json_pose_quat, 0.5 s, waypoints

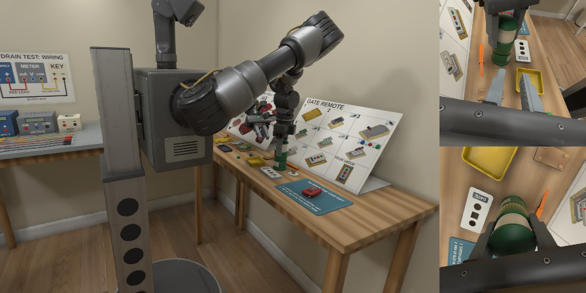R 485 -65 77, 0 0 -100, 84 54 0, 51. L 486 61 104, -21 -84 -50, -97 25 0, 24. Base. Camera -163 -807 412, 42 85 -32, 90 -44 2
{"right": {"position": [0.485, -0.065, 0.077], "rotation": [0.001, -0.480, -0.877, 0.000], "gripper": 0.051}, "left": {"position": [0.486, 0.061, 0.104], "rotation": [0.395, 0.530, -0.684, 0.309], "gripper": 0.024}, "base": [0.000, 0.000, 0.000]}

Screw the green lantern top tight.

{"right": {"position": [0.486, -0.065, 0.071], "rotation": [0.001, -0.874, -0.486, 0.002], "gripper": 0.042}, "left": {"position": [0.487, 0.061, 0.103]}}
